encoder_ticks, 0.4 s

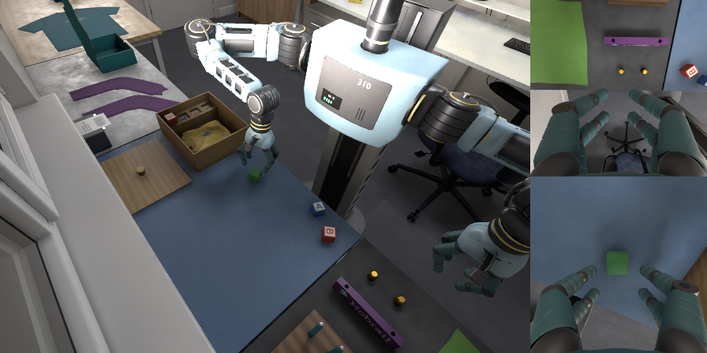R joints 91 57 -102 143 -105 80 -23, 312 -142 60, 11 4 -99, 35 -94 0, 56, tips 19 -36 131, 19 36 131, -19 36 131, -19 -36 131. L joints 103 94 -80 119 -79 110 -69, 348 406 222, 1 0 -100, -11 -99 0, 26, tips 19 21 131, 19 -21 131, -19 -21 131, -19 21 131. Torso joints 598. Base. Camera 741 259 716, -48 -41 -78, -69 73 4
3079,2693,886,3679,849,2963,1791,56,19,-36,131,19,36,131,-19,36,131,-19,-36,131,3216,3112,1139,3401,1146,3296,1261,26,19,21,131,19,-21,131,-19,-21,131,-19,21,131,598,0,0,2048

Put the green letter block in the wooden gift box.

3073,2690,884,3683,835,2965,1828,55,19,-36,131,19,36,131,-19,36,131,-19,-36,131,3216,3112,1139,3401,1146,3296,1261,26,19,20,131,19,-21,132,-19,-21,132,-19,21,131,598,0,0,2048
